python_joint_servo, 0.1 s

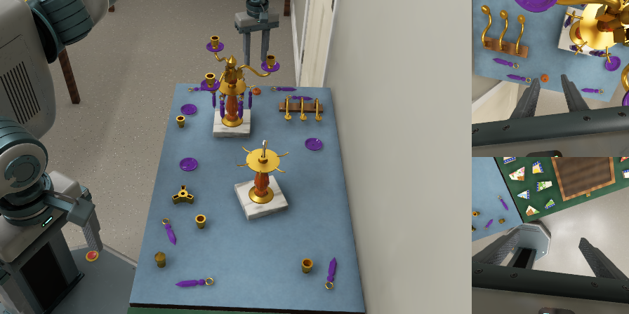R joints 110 47 -88 122 -70 96 -103, 478 -210 1179, 0 0 -100, 0 -100 0, 128. L joints 114 110 -117 91 82 -85 -57, 282 776 928, 0 -1 -100, -66 -75 1, 46. Torso joints 767. Base. Camera 893 -414 1821, -35 61 -71, 87 50 0
right.servo_j([1.913, 0.816, -1.536, 2.130, -1.220, 1.684, -1.803])
right.gripper.move(0.128)
left.servo_j([1.985, 1.920, -2.050, 1.596, 1.440, -1.488, -1.001])
left.gripper.move(0.046)
torso.move(0.767)
base.move(0.000, 0.000, 0.000)

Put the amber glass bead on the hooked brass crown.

right.servo_j([1.914, 0.816, -1.535, 2.128, -1.218, 1.685, -1.804])
left.servo_j([1.999, 1.863, -2.285, 1.400, 1.500, -1.248, -1.124])
